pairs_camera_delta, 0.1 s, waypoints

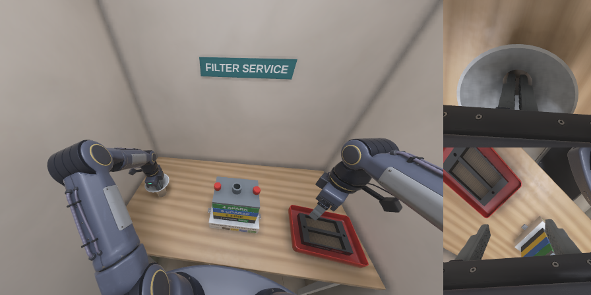R 310 183 460, 0 76 65, -78 41 -48, 80. L -346 217 816, 0 76 65, -8 -64 76, 5. Base. Camera 1539, 0 -76 -65

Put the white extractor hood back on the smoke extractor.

R: position x=+0 y=+1 z=+1 grip=-1 | L: position x=+0 y=+8 z=+8 rotation rx=-0.2 ry=-0.2 rz=+0.1 grip=+2 | base forward=+0 left=+0 turn_left=+0.0
